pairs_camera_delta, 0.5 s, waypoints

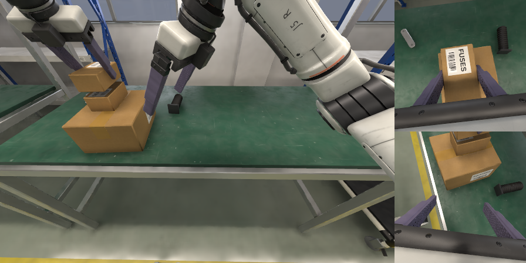R -81 -90 340, -46 49 74, 43 -60 67, 118. L -314 -183 418, -3 36 93, 100 -3 4, 75. Camera 359, 0 -75 -67

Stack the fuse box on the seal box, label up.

L: position x=+0 y=+14 z=+12 grip=+33
